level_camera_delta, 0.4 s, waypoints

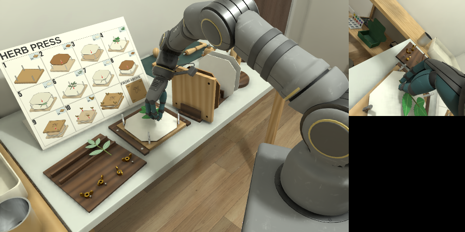R -60 519 670, 6 100 -6, -64 -1 -77, 0, tips 13 34 105, 17 46 105, 4 44 106. Base. Camera 586, -2 61 79, 100 2 0

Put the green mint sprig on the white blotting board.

R499534502500490501500t499506498i500497499m500496498 B500500500
